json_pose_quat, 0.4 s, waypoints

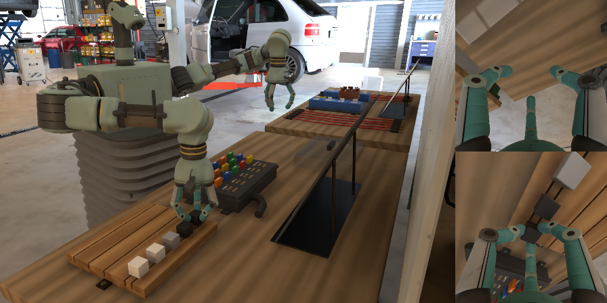R 579 -175 911, 0 0 -100, -97 -24 0, 24, tips 0 -19 144, 19 10 146, -18 10 145. L 360 441 1041, 0 0 -100, 24 -97 0, 71, tips 0 43 146, 37 -22 146, -37 -22 146. Base. Camera 1135 -645 1334, -65 68 -34, 72 69 -1
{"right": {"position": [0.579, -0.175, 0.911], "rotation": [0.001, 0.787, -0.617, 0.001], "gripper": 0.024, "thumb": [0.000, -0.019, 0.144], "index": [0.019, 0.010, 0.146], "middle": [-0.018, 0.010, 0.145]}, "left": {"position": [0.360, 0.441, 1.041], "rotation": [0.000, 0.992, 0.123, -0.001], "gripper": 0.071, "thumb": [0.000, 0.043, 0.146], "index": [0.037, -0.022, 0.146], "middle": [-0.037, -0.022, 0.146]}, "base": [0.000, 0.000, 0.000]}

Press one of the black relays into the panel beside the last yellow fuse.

{"right": {"position": [0.570, -0.138, 0.973], "rotation": [0.005, 0.787, -0.617, -0.003], "gripper": 0.022, "thumb": [0.000, 0.010, 0.126], "index": [-0.020, -0.011, 0.113], "middle": [0.021, -0.011, 0.112]}, "left": {"index": [0.038, -0.022, 0.146], "middle": [-0.038, -0.022, 0.146]}}
